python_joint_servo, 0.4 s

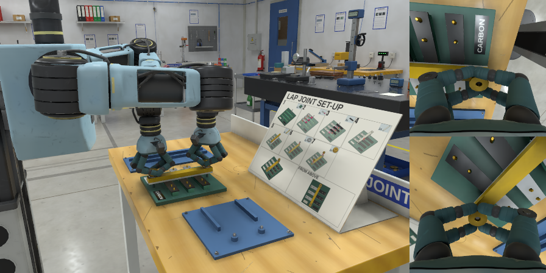R joints 86 6 -101 80 88 -78 -57, 455 40 50, 0 0 -100, -67 75 0, 0, tips 19 -8 108, 19 7 108, -19 8 108, -19 -9 108. L joints 101 21 -117 129 -97 65 -69, 281 39 47, -1 -1 -100, -100 -6 1, 0, tips 19 1 106, 19 -9 109, -19 -3 107, -19 9 108. Torso joints 671. Base. Camera 81 -839 425, 37 89 -28, 92 -39 -2
right.servo_j([1.508, 0.107, -1.770, 1.397, 1.544, -1.356, -1.001])
right.gripper.move(0.000)
right.move_thumb(0.019, -0.008, 0.108)
right.move_index(0.019, 0.007, 0.108)
right.move_middle(-0.019, 0.008, 0.108)
right.move_ring(-0.019, -0.009, 0.108)
left.servo_j([1.762, 0.373, -2.046, 2.260, -1.693, 1.139, -1.206])
left.gripper.move(0.000)
left.move_thumb(0.019, 0.001, 0.106)
left.move_index(0.019, -0.009, 0.109)
left.move_middle(-0.019, -0.003, 0.107)
left.move_ring(-0.019, 0.009, 0.108)
torso.move(0.671)
base.move(0.000, 0.000, 0.000)

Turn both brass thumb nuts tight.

right.servo_j([1.509, 0.108, -1.769, 1.401, 1.543, -1.356, -0.980])
right.gripper.move(0.013)
right.move_thumb(0.019, -0.016, 0.109)
right.move_index(0.019, 0.016, 0.109)
right.move_middle(-0.019, 0.016, 0.108)
right.move_ring(-0.019, -0.017, 0.109)
left.servo_j([1.769, 0.377, -2.043, 2.269, -1.683, 1.146, -1.221])
left.gripper.move(0.012)
left.move_thumb(0.019, 0.017, 0.109)
left.move_index(0.019, -0.016, 0.109)
left.move_middle(-0.019, -0.017, 0.109)
left.move_ring(-0.019, 0.017, 0.109)
